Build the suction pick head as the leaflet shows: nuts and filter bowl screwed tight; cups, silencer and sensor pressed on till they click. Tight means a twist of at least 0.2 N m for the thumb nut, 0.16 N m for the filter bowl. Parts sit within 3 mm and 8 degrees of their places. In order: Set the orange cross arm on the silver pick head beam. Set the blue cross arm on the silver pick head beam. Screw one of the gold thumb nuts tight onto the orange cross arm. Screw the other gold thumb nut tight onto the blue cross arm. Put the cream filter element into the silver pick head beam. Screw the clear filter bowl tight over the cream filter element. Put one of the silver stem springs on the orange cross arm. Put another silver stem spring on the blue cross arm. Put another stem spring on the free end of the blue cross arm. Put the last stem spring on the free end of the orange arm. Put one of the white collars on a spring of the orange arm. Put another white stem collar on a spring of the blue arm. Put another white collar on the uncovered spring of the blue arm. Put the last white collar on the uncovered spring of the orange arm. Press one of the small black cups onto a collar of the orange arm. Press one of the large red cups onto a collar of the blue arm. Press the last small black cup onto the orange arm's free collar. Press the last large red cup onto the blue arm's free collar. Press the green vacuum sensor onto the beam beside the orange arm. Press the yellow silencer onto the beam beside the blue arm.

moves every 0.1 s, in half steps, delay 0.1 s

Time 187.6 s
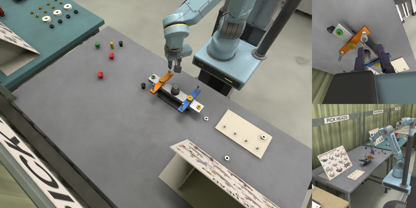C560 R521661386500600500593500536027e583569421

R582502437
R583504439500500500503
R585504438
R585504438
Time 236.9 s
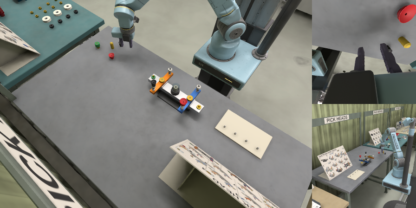C560 R465682442500600500401500516035e530586448

R456522564
R471514542
R486506520
hold
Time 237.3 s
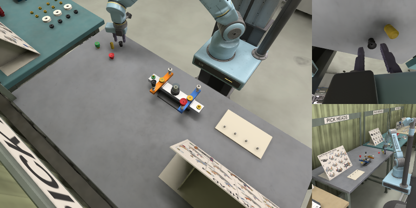C560 R456686454500600500401500516035e524591453

R500500498
hold
R500504500
R500516500
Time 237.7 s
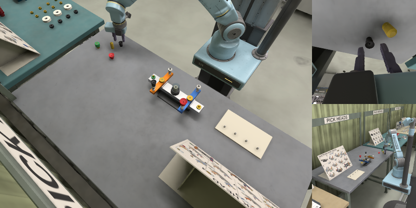C560 R456686455500600500401500516035e524591453

R500530498
R500532498
R498526498
R498514500
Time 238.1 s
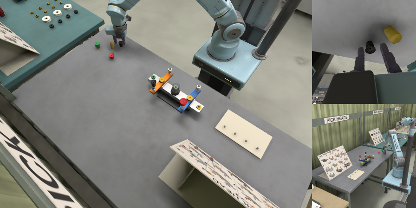C560 R456692454500600500401500516035e521594453

hold
hold
R500500500500500500482
hold
